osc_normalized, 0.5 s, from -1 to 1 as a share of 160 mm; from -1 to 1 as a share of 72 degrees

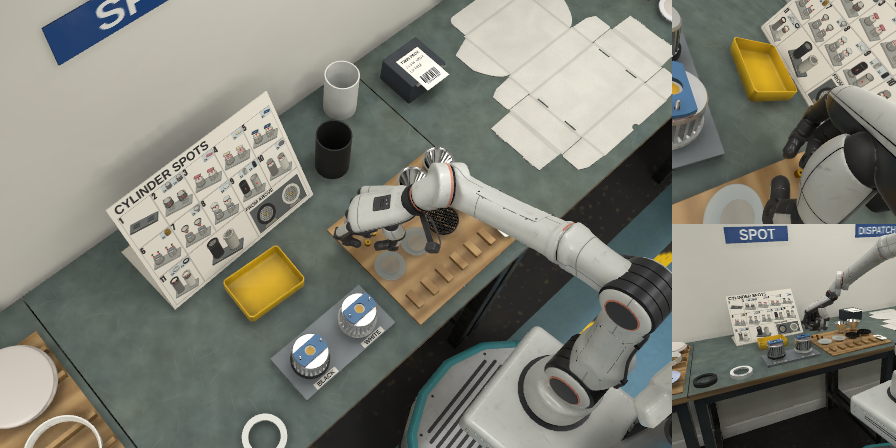R 572 60 58, -2 3 -100, 83 56 0, 12, tips 24 43 154, 25 91 156, 9 62 106, -14 57 94, -30 55 85. Base. Camera 214 678 1566, 26 -36 -89, -76 -65 4

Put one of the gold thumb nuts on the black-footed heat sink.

[0.110, -0.175, -0.134, -0.024, -0.018, 0.120, 0.82, 0.000, 0.000, 0.000, 0.000, 0.000, 0.000, 0.000, 0.000, 0.000, 0.000, 0.000, 0.000, 0.000, 0.000, 0.000, 0.000, 0.000, 0.000]
